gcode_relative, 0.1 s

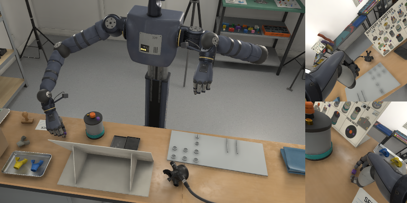R 549 -348 14, -13 23 -97, 87 49 0, 15, tips 15 26 124, 15 67 125, 7 43 73, -10 40 65, -21 39 59. L 440 299 373, 0 0 -100, -100 0 0, 0, tips 21 -44 80, 17 -48 124, 6 -43 74, -10 -40 66, -22 -38 60. Base. Camera 1375 335 1112, -73 -18 -66, -26 96 3

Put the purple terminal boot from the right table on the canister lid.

T1 G91 G1 X0.0 Y0.0 Z0.0 A0.0 B0.0 C0.0 S8.5
T1 M100 (ring) 0.0 0.0 -1.4
T1 M100 (little) 0.4 0.1 -1.5
